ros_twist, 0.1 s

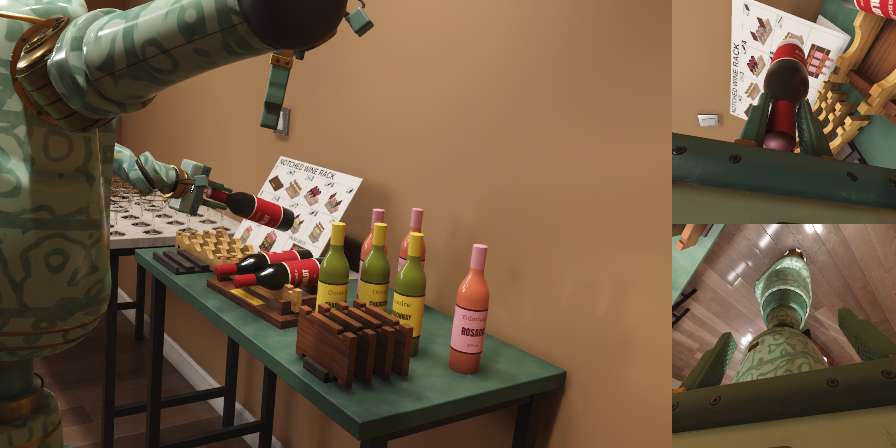R 278 -268 451, -9 12 -99, -48 -88 -6, 110. L 515 367 218, 93 21 -29, -29 -4 -96, 29. Base. Camera -137 -1039 495, 55 81 -20, 83 -55 9

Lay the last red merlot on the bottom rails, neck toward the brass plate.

right_twist: {linear: {x: 0.000, y: 0.000, z: 0.000}, angular: {x: 0.00, y: 0.00, z: 0.00}}
right_gripper: {position: 0.110}
left_twist: {linear: {x: -0.054, y: -0.093, z: -0.157}, angular: {x: 0.14, y: -0.60, z: 0.12}}
left_gripper: {position: 0.000}
cmd_vel: {linear: {x: 0.000, y: 0.000}, angular: {z: 0.00}}
